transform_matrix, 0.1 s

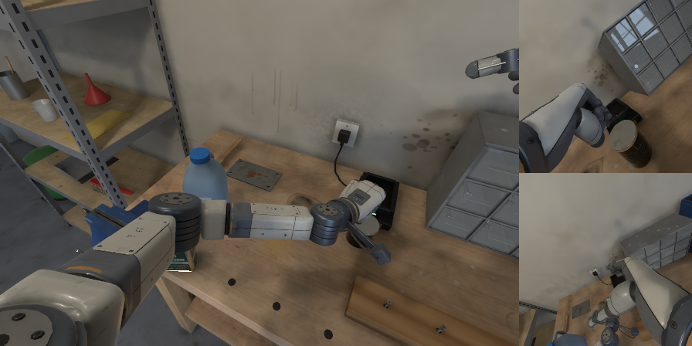R 463 -59 521, 36 78 -50, 86 -49 -14, 96, tips 15 -12 123, 21 106 124, 4 106 125, -13 107 122, -28 104 102. L 599 -17 128, 53 -20 -83, -77 29 -56, 0, tips 21 -44 80, 17 -48 124, 6 -43 75, -10 -40 66, -22 -39 59. Camera 114 39 611, 66 35 -67, 47 -89 0
right matrix: 0.357 0.860 0.365 0.463 0.383 -0.491 0.783 -0.059 0.852 -0.139 -0.504 0.521; gripper: 0.096; thumb: 0.015 -0.012 0.123; index: 0.021 0.106 0.124; middle: 0.004 0.106 0.125; ring: -0.013 0.107 0.122; little: -0.028 0.104 0.102
left matrix: -0.353 -0.773 0.527 0.599 -0.936 0.291 -0.200 -0.017 0.001 -0.564 -0.826 0.128; gripper: 0.000; thumb: 0.021 -0.044 0.080; index: 0.017 -0.048 0.124; middle: 0.006 -0.043 0.075; ring: -0.010 -0.040 0.066; little: -0.022 -0.039 0.059

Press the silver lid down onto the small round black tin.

right matrix: 0.357 0.860 0.365 0.463 0.383 -0.491 0.783 -0.059 0.852 -0.140 -0.504 0.521
left matrix: -0.352 -0.773 0.528 0.599 -0.936 0.290 -0.199 -0.017 0.000 -0.564 -0.826 0.127; index: 0.017 -0.048 0.125
